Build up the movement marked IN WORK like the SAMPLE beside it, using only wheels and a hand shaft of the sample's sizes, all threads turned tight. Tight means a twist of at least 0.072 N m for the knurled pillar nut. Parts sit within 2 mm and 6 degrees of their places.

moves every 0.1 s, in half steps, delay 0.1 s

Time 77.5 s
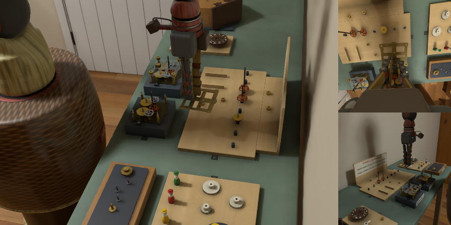C540 R503652454500600500468500405011e435503463

R394492538500494500500
R382496542500492500500
R390498539
R417502529502496502500
R448506517
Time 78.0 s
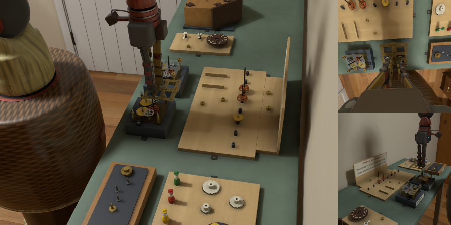C540 R480651462501600499473500404011e414498467

R477506507
R492502501
hold
hold
hold
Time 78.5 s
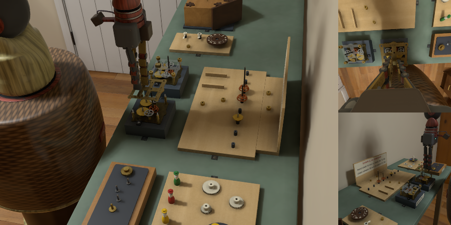C540 R471652466500600500474500404011e410498467

hold
hold
hold
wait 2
R498500498
R498502498500498500500
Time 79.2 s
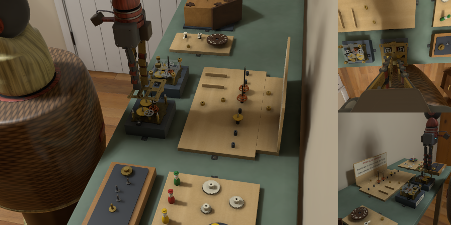C540 R471652466500600500474500404011e410498467

R500504498
R500504498
R498504498
R496504499
R496502499
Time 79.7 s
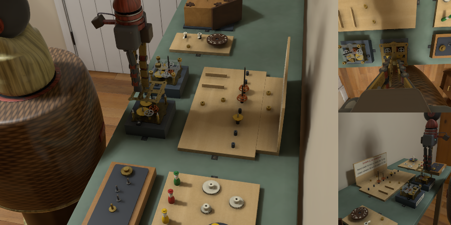C540 R471654466500600500475500403011e412498467

R498502498
hold
hold
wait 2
R498500498
R498502498
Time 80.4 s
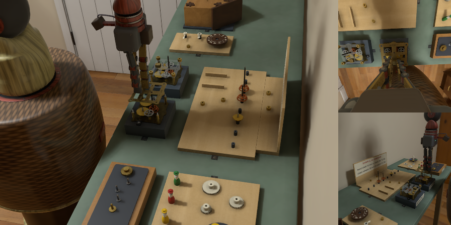C540 R471655466500600500475500403011e413499467

R498502498
R500502498
hold
R498498498
hold
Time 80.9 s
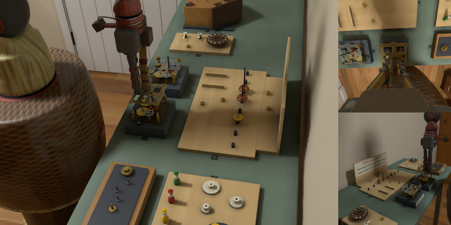C540 R471656465500600500475500403011e415499467

hold
hold
R498506498
R498516498
R498524498
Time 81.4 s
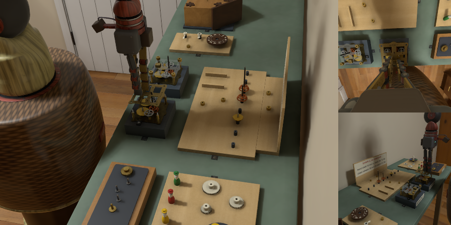C540 R471657465500600500475500403011e415499467

R498524498
R498518498500500498500
R498510498
R498506498
R498504498
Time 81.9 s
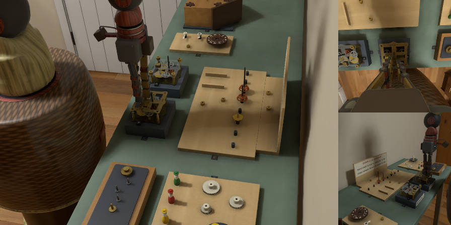C540 R471662465500600500475500403011e420502467

hold
hold
hold
R498500498
R498502498
R498504498
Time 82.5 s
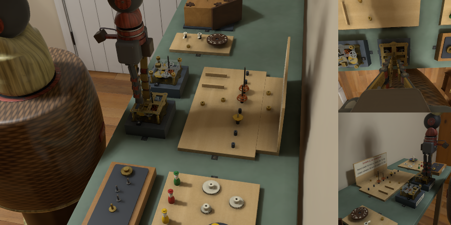C540 R471663465500600500475500403011e422502467

R500504498
hold
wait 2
R498498498500500500510
R498498498500500500507
hold
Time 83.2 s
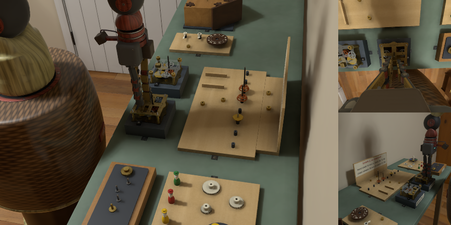C540 R471665465500600500475500403011e423503467

hold
hold
hold
hold
hold
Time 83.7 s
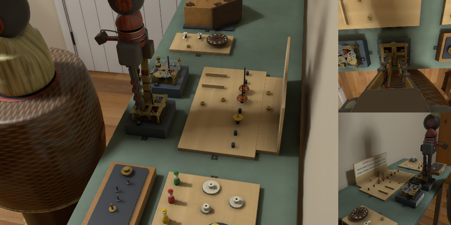C540 R471665465500600500475500403018e423503467

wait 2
R498482498
R500464498500500500503
R502442500
R508434501
R531448506
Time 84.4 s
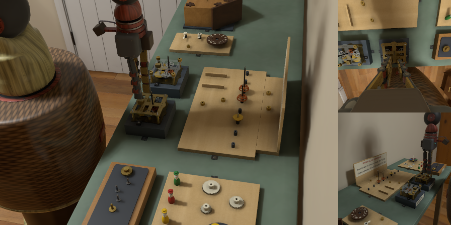C540 R471657466500600500475500403019e417500467

R560474512
R594492522
R617498527
R623498530
R617498527
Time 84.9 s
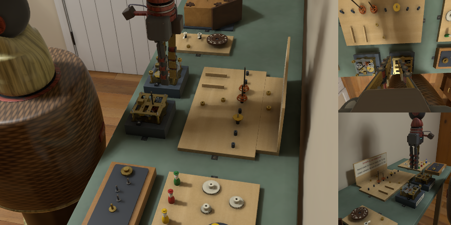C540 R492652471499600500474499403021e425500468

R596502522
R571512515
R538534509
R514556502
R500570498
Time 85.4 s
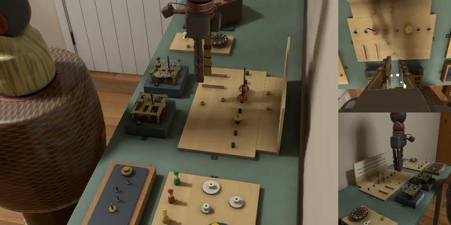C540 R512657476499600500475499403021e443507471

R496572497
R496560499
R498544498
R498520498
hold
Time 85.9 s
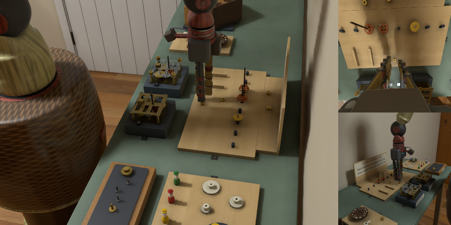C540 R512673476499600500475500403021e454515471

hold
hold
hold
hold
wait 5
R498508498
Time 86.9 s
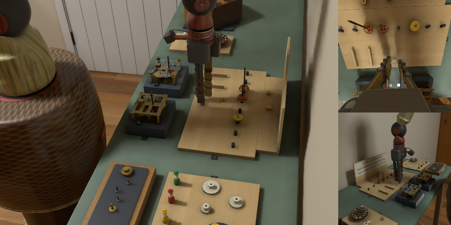C540 R512673475500600500475500403021e455516471

R498518498
R498524498
R500518498
R498510498
hold
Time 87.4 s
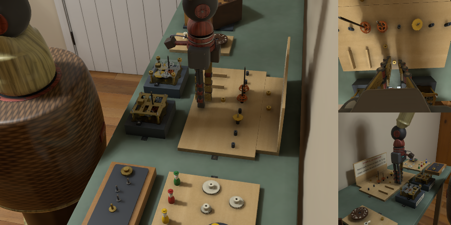C540 R512678475499600500475500403021e458518472

hold
R500496498500498498486
hold
R498498500500500500500
hold
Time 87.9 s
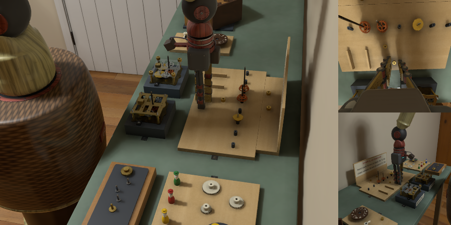C540 R512678475500600500475500403021e458518472

R498496498
hold
hold
hold
hold
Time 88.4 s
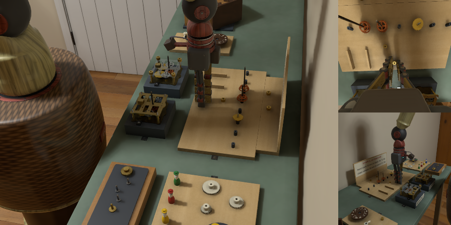C540 R511678475500600500475500403010e458518472

hold
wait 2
R498482498
R498462498
R500432498
R498410498
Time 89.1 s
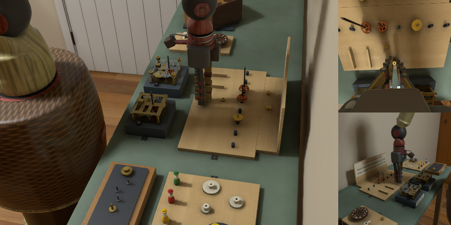C540 R512675475500600500475500403009e456517471

R498400498
R496404499500496500500
R487432496500484502500
R477458491500468502500
R457484481500442502500
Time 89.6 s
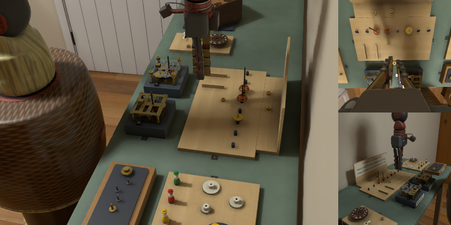C540 R511653475501600500479500402009e441506471

R438492476500418500500
R421496470500400500500
R411496467500392500500
R407498466500386502500
R407498466500386502500
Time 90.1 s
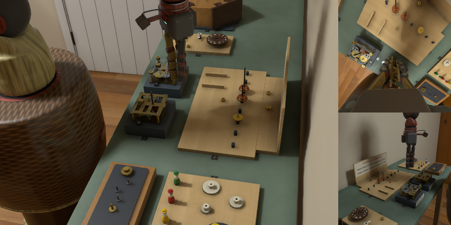C540 R495652469501600500548500413009e428501468

R409498466500386500500
R409498466498386500500
R417498468498386500500
R428500473498386502500
R449508478498386502500
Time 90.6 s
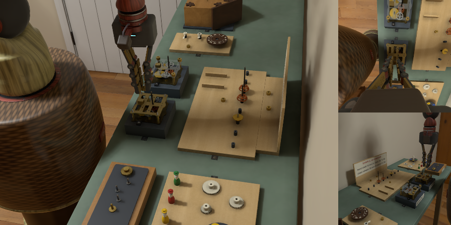C540 R472652461501600500600499493009e411498467

R466518484498388502500
R481534492500396502500
R492542497500410500500
R498538498500436500500
R498524498500460500500
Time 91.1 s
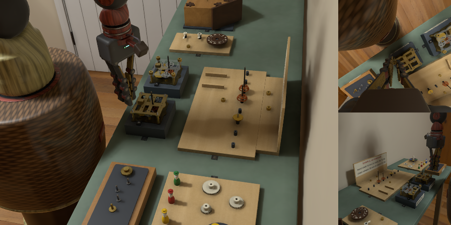C540 R464658458500600500566500575009e412499466

R498510498500480498500
hold
hold
hold
hold
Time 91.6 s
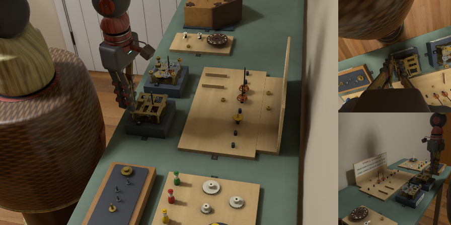C540 R464662458500600500550500587009e416501465

hold
hold
hold
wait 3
R503502496
R507506493
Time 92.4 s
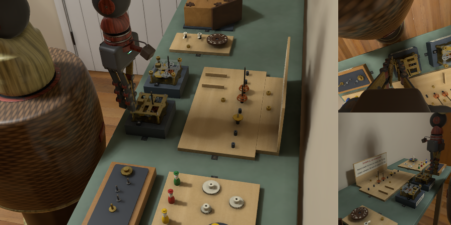C540 R465662458500600500550500586009e416501465

R505508493
R502506498
R498506498
R498506500500500500500
hold
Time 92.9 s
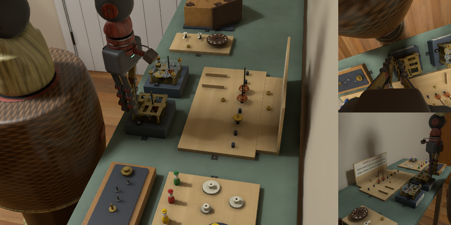C540 R466664457500600500550500586009e419502464

hold
R498500498500522500500
R500500498500548500500
R500500498500578500500
R500500498500598500500
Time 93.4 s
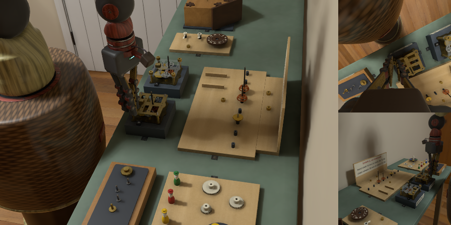C540 R466665457500600500567500574009e420502464

R500500498500612500500
R500500498500616500500
R498500498500616500500
R498500498500610498500
R498500498500584498500
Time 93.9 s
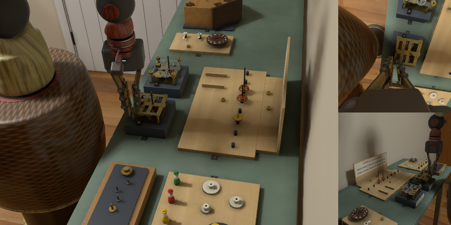C540 R466665457499600500600501496009e420502464

R498500498500558500500
R498500498500542500500
R498498498500540500500
R498498498500538500500
R498498498500544500500
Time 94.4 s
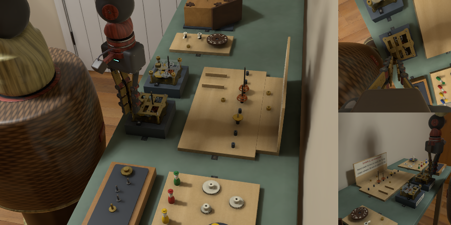C540 R466665457500600500582500442009e420502464

R498498498500568500500
R498498498500594500500
R498498498500610500500
R498498498500612500500
R498498498500614500500
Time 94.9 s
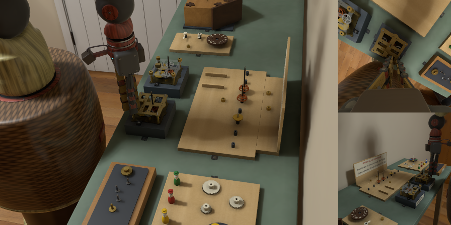C540 R466665457500600500523500403009e420502464

R498498500500614500500
R498498500500614500500
R498498500500614500500
R498498500500614500500
R498498500500614500500
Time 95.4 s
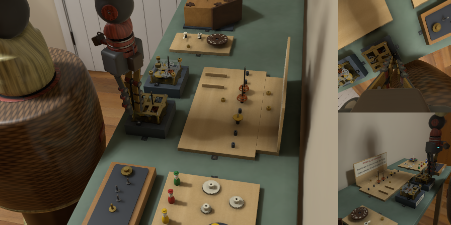C540 R466665457500600500431500428009e420502464

R498498500500614500500
R498498500500608500500
R498498500500584500500
R498498500500558500500
R498498500500542500500
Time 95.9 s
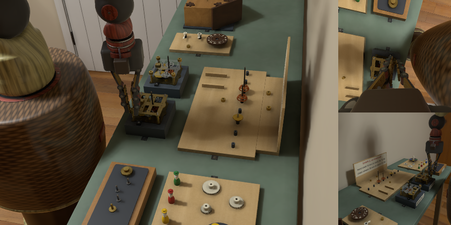C540 R466665457500600500400500506009e420502464

R498498500500536500500
R498498500500536500500
R498498500500542500500
R498498500498568500500
R498498500498594500500
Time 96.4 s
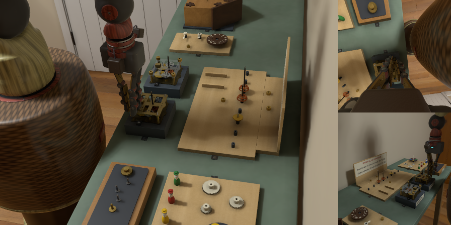C540 R466665457500600500409500542009e420502464

R498498500500610500500
R500498500500610498507
R500498500500590498500
R500498500500566500500
R500498500500536500500
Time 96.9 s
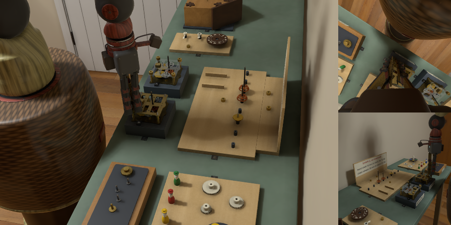C540 R466665457500600500472500596010e420502464

R498496498500510500500
R498496498500480498500
R498498498500456500500
R498498498500424500500
R498498498500402500500
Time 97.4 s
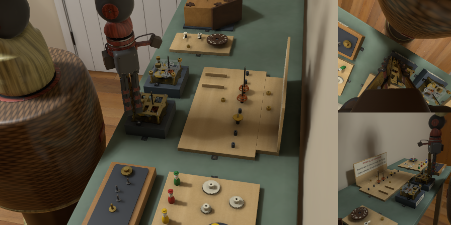C540 R466665457500600500463500593016e420502464

R498496498502390500500
R496498499502388500500
R496498497500388500500
R496498499500388500500
R498496498500388500500
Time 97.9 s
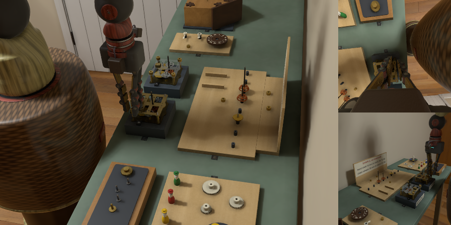C540 R466665457500600500403500522016e420502464

R498498498500388500500
R500498498500388500500
R498498498500386500500
R500498498500386500500
R498498498500388500500
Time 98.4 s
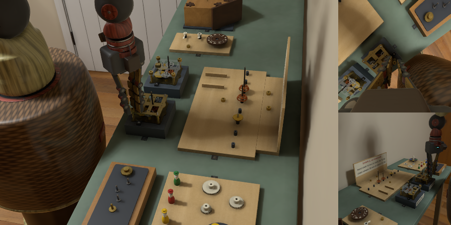C540 R466665457500600500428500431016e420502464

R498498498500388500500
R498496498500388500500
R500496498500388500500
R500498498500388500500
R498498498500388500500
